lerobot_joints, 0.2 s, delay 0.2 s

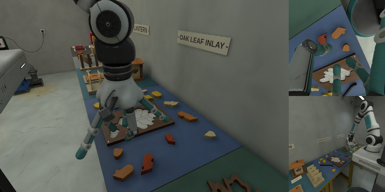R joints 25 18 133 1 29 -123, 403 -157 172, 0 1 -100, -14 99 1, 40, tips 0 -28 147, 111 -36 131, 17 22 146, -16 23 147, -111 -36 131. Torso joints 820. Base. Camera 330 -461 439, 35 80 -48, 92 -40 -1
{"j1.pos": 24.9, "j2.pos": 18.4, "j3.pos": 132.9, "j4.pos": 0.7, "j5.pos": 28.8, "j6.pos": -123.4, "grip.pos": 25, "thumb_x.pos": 0.0, "thumb_y.pos": -28.2, "thumb_z.pos": 146.8, "index_x.pos": 111.2, "index_y.pos": -36.0, "index_z.pos": 130.8, "middle_x.pos": 16.7, "middle_y.pos": 22.5, "middle_z.pos": 146.1, "ring_x.pos": -16.3, "ring_y.pos": 22.7, "ring_z.pos": 146.7, "little_x.pos": -111.2, "little_y.pos": -36.0, "little_z.pos": 130.8, "t1.pos": 819.6, "forward.pos": 0.0, "left.pos": 0.0, "turn_left.pos": 0.0}

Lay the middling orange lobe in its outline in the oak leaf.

{"j1.pos": 25.0, "j2.pos": 18.5, "j3.pos": 132.8, "j4.pos": 0.7, "j5.pos": 28.8, "j6.pos": -123.5, "grip.pos": 25, "thumb_x.pos": 0.0, "thumb_y.pos": -28.5, "thumb_z.pos": 147.0, "index_x.pos": 112.9, "index_y.pos": -36.4, "index_z.pos": 129.1, "middle_x.pos": 16.9, "middle_y.pos": 22.5, "middle_z.pos": 146.1, "ring_x.pos": -16.9, "ring_y.pos": 22.5, "ring_z.pos": 146.1, "little_x.pos": -112.8, "little_y.pos": -36.4, "little_z.pos": 129.1, "t1.pos": 776.8, "forward.pos": 0.0, "left.pos": 0.1, "turn_left.pos": 0.0}
